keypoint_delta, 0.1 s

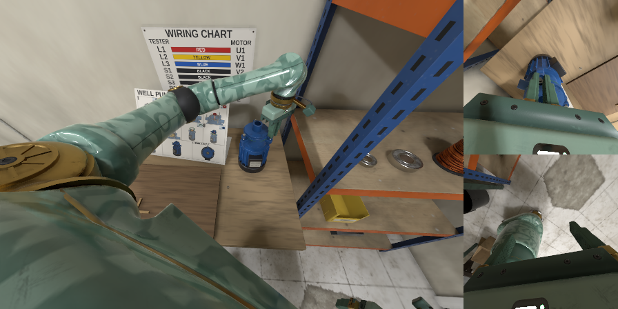R 350 606 -85, 0 100 -1, 73 -1 -68, 110. L 148 379 418, 0 100 0, -79 0 -61, 9. Base. Head 36 50. Camera 593, 0 77 64, 100 0 0

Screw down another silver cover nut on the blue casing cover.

R500500500 L500499499490501489511501512
